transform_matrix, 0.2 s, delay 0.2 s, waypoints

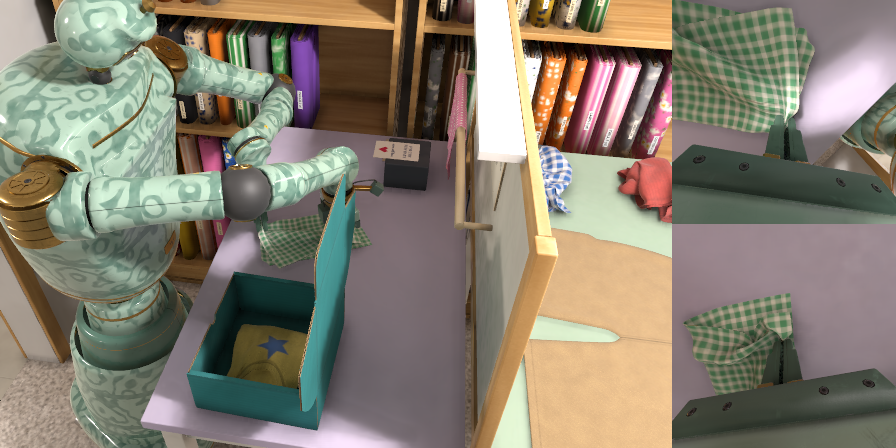R 517 111 21, 7 3 -100, 55 -84 2, 2. L 324 127 22, 6 -5 -100, -93 -38 -3, 4. Base. Camera 663 -865 944, -12 74 -66, 99 16 0
right matrix: 0.834 0.547 0.067 0.517 0.547 -0.837 0.025 0.111 0.070 0.016 -0.997 0.021; gripper: 0.002
left matrix: 0.374 -0.925 0.059 0.324 -0.924 -0.377 -0.055 0.127 0.073 -0.034 -0.997 0.022; gripper: 0.004
base: 0.000 0.000 0.000

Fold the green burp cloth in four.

right matrix: 0.834 0.547 0.075 0.519 0.546 -0.837 0.032 0.108 0.080 0.014 -0.997 0.023; gripper: 0.016
left matrix: 0.373 -0.925 0.073 0.324 -0.925 -0.377 -0.052 0.127 0.075 -0.048 -0.996 0.023; gripper: 0.001
base: -0.001 0.000 0.000
